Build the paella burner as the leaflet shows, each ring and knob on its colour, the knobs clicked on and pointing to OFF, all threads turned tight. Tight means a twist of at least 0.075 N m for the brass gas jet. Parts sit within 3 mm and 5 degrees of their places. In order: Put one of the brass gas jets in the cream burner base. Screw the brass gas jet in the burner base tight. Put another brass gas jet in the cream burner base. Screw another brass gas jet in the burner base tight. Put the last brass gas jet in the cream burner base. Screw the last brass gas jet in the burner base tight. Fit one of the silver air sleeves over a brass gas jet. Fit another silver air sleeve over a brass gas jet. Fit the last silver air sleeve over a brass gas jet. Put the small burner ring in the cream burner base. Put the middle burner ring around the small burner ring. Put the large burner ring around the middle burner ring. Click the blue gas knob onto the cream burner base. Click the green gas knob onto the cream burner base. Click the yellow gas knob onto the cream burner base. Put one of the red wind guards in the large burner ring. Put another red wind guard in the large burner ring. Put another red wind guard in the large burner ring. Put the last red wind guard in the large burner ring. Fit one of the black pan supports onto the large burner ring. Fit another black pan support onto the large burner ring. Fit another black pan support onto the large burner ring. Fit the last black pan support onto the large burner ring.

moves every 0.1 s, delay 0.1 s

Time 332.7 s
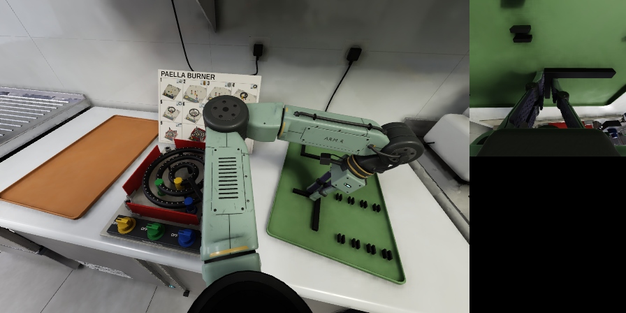C544 R565616329466593514460499408012e497554331 E511543

hold
hold
Re500491497
Re501477492
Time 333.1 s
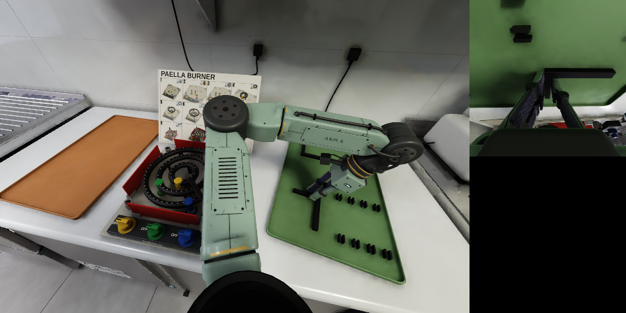C544 R565616329466593514460499408011e497554331 E511543

Re502467488
Re504464485
Re506465483
Re506468483
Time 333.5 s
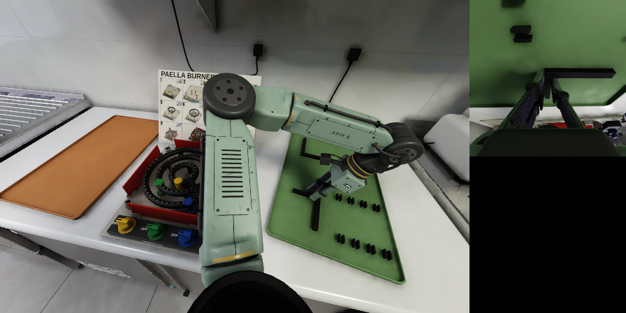C544 R565616329466593514460499408011e498541327 E511543

Re506476487
hold
hold
hold
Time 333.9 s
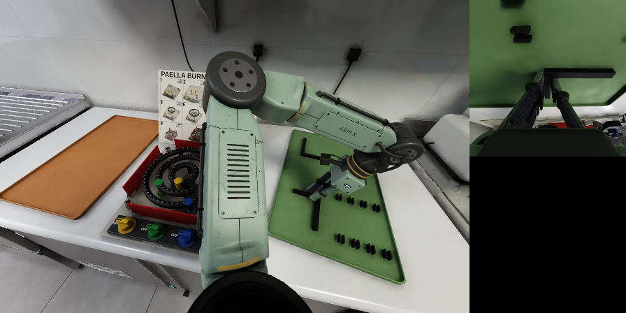C544 R565616329466593514460499408011e500532321 E511543

R499494500500499500500
R497487502500499499500e491504501
R490476508499497497500e476514506
R482466516498494495500e463524509
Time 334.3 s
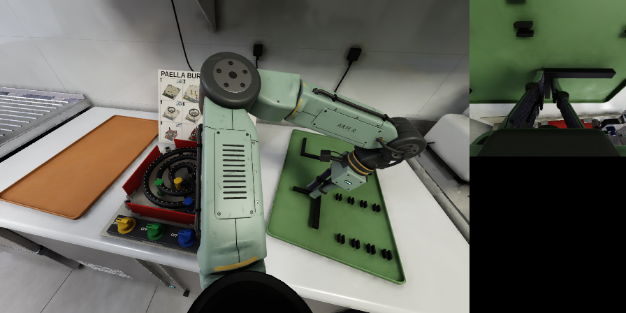C544 R564612329467593514461500408011e498532322 E511543

R471456526497489492500e451521502
R463453533496487490500e449508490
R457454537497485488500e448501482
R455460538498484487500e453501480
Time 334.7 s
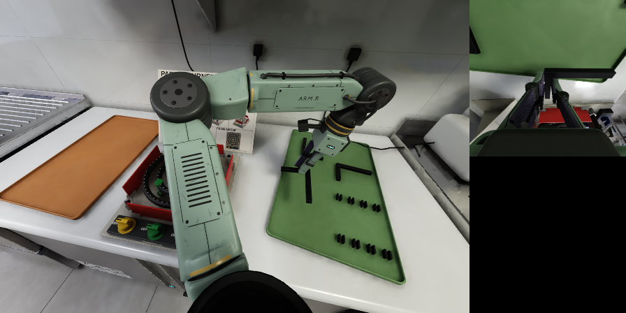C544 R551593341479598505476500403011e479539322 E511543

R456474539498485488500e460506483
R454484541499484489500e464510485
R455493539500484492500e472511488
R455498539501484494500e479509490
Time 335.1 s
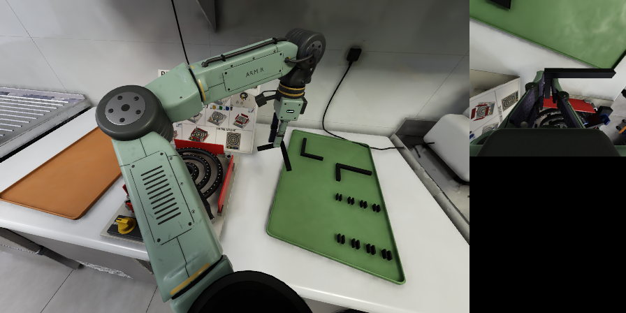C544 R532583358496600500500500400011e460542314 E511543

R455500540501485497500e486507493
R455500540500485499500e493504497
R455500539500484500500e497503500
R454500537501484501500e499503501
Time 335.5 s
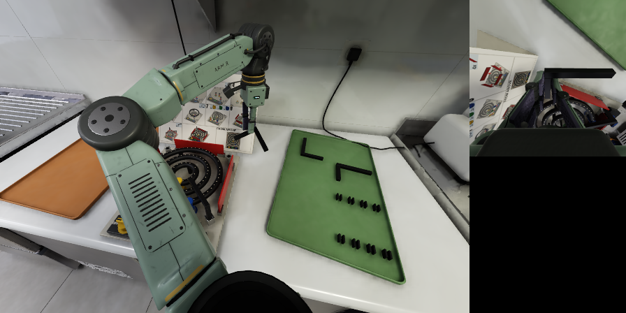C544 R512583376501600499523499403011e453545311 E511543

R452500531501484501500e498502499
R449500524500484500500e494502496
R446500513501485498500e484504488
R445500503503487495500e474506480
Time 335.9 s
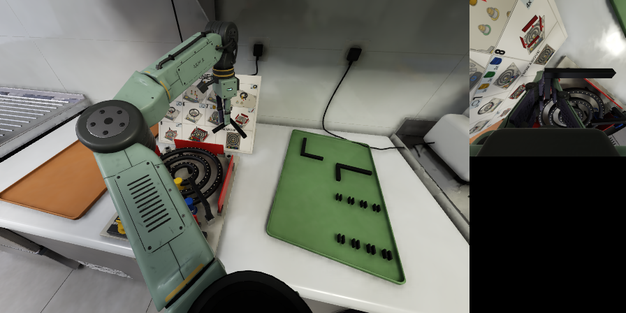C544 R491583388501600499545499411011e452547311 E511543

R444499496506490488500e463513470
R442499494509492480500e455523460
R443499493512494473500e454536456
R441499493515496469500e458546457
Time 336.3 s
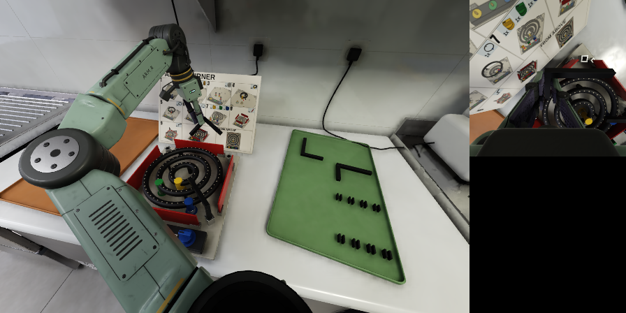C544 R467583387523597511557496418011e437553299 E511543

R442502493517497467500e466553461
R444506493517497467500e476554469
R451512494514497471500
R460517496512498476500
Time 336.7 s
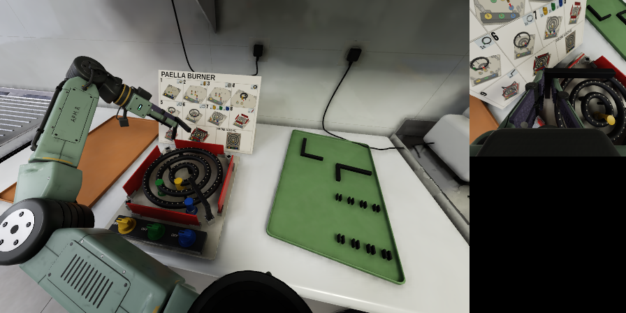C544 R442585384563570534557488419011e422574283 E511543

R473516498508499484500
R484514498504499491500
R495506499
R499502499500500499500
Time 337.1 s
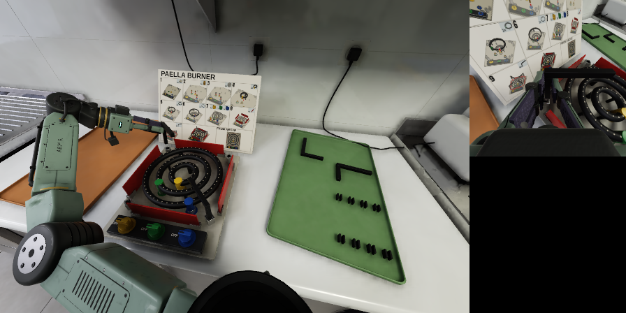C544 R432591383575551541555484418011e421588280 E511543

hold
R500500500
hold
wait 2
R500508500500500499500
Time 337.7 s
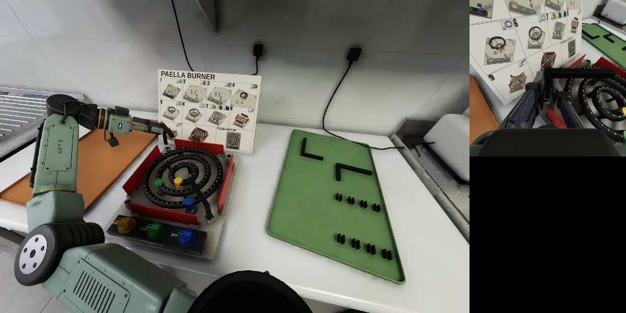C544 R432591383575551541555484418011e421589280 E511543

R500515499
R499513499e499505496
R499507500499500499500
R500501501
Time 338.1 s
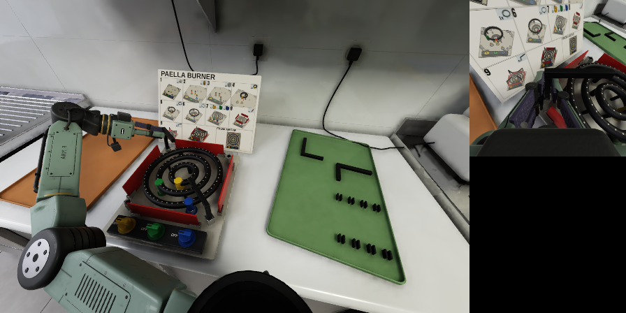C544 R432596383576551541555483418011e421592279 E511543

R501500503
R501500503
R501500502501499500500
R500501500503499500500
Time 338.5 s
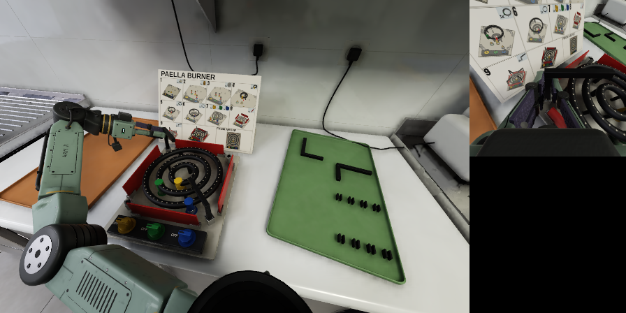C544 R432597383576551540555482418011e421591280 E511543

R499502498506500499500
R499504496509500498500
R498505494511500497500
R498506494511500497500
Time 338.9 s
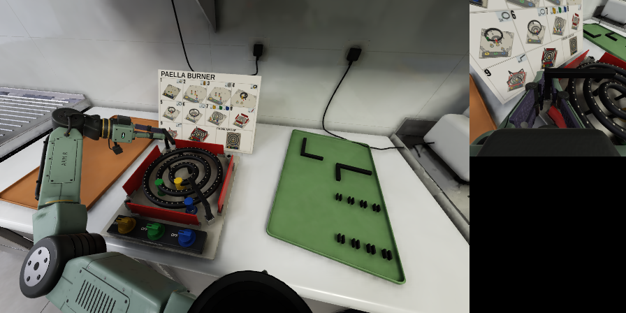C544 R432598382577546545555489417011e420595277 E511543

R498508495509500498500
R499509496507500499500
R499510497505500499500
R500508499
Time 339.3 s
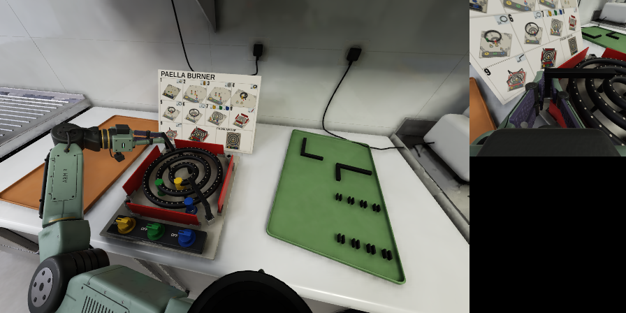C544 R431601380578538550555498416011e421604272 E511543

R500506499
R500503500
hold
R500500500
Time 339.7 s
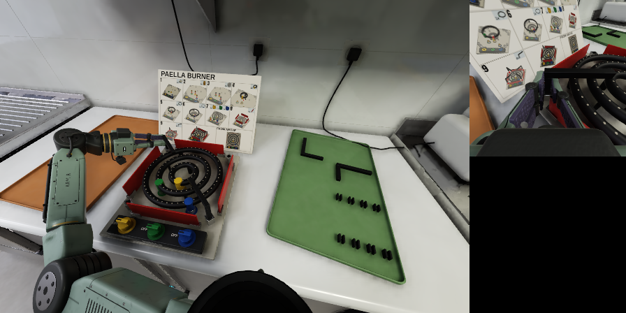C544 R431603380578537550555499416011e421606271 E511543

hold
R500501500500500500510
hold
hold
hold
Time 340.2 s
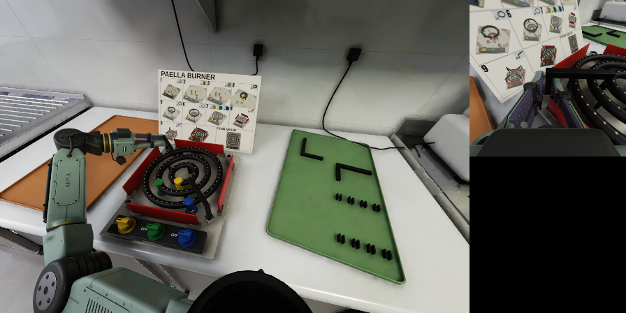C544 R431603380578537550555499416019e421607271 E511543

hold
hold
R497498498
R495496496500502502500
R492492494501507506503e497480507
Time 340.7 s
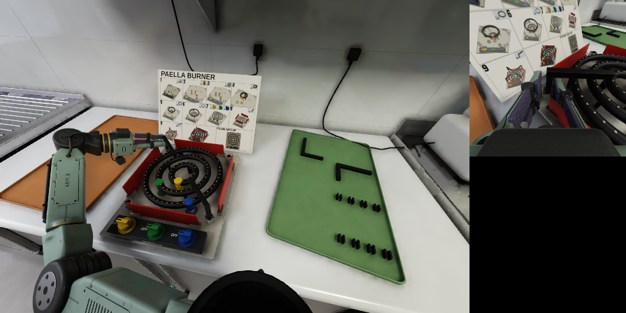C544 R430603379578537550555499416022e421606271 E511543

R491488494502512511500
R492485495504518518500
R495483496505523522500
R498483497505525524500
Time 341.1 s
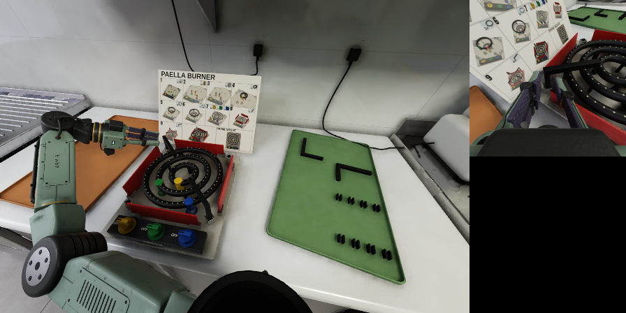C544 R427598377578551536535512407025e421595277 E511543

R502486498504525524500
R506489499504526525500e514460526
R509491501505526525500e512462519
R511492502505526525500e511464512
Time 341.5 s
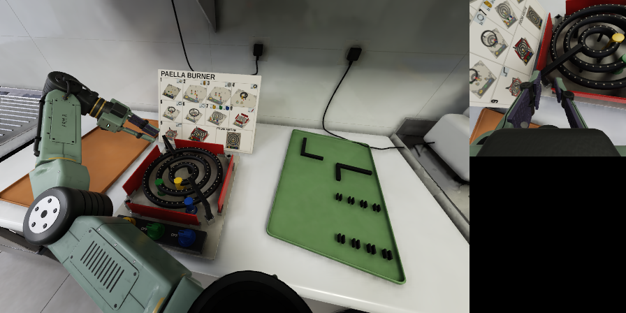C544 R428592376565575513492524403025e426576290 E511543

R512493501505526524500e508464506
R512494501505526524500e507465501
R512494501505525524500e506468497
R512497501505525524500e504476495
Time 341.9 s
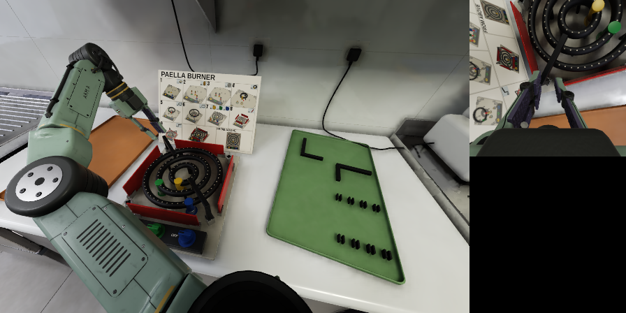C544 R433590377537593500448520417025e430562293 E511543

R512501500504525523500e503481494
R510507500504521519500e499490493
R507512501503515514500
R504516501502509508500
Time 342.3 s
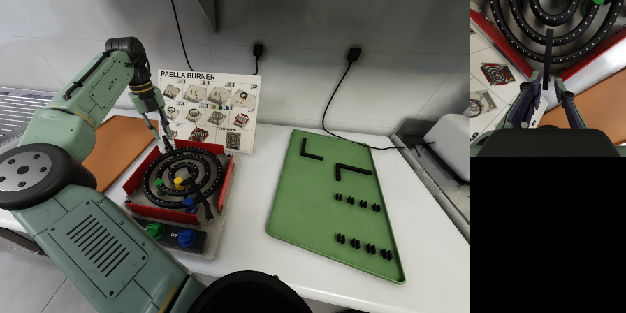C544 R438591377506600499420504441025e431553291 E511543

R502518500501504504500
R500515500
R500510500500500500475
hold
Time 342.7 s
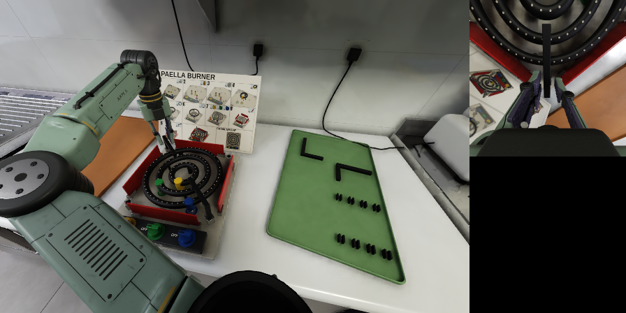C544 R438598377500600500416500445024e429556289 E511543

hold
R500500500
hold
hold
